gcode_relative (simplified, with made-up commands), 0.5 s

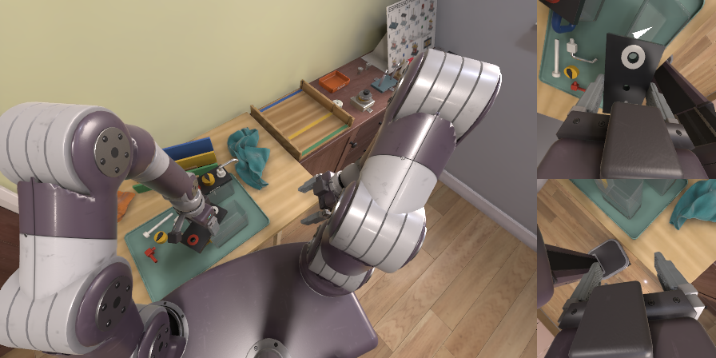R 243 -234 1130, 20 54 -82, 94 -35 0, 94. L 311 66 1086, -1 1 -100, -74 -67 0, 74. Base. Camera 5 -26 1753, 49 -19 -85, -36 -93 0

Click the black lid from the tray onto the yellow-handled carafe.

T1 G91 G1 X0.2 Y-0.4 Z-0.1
T2 G91 G1 X19.5 Y-50.8 Z-15.8 A-0.3 B-0.3 C-18.1 S64.1
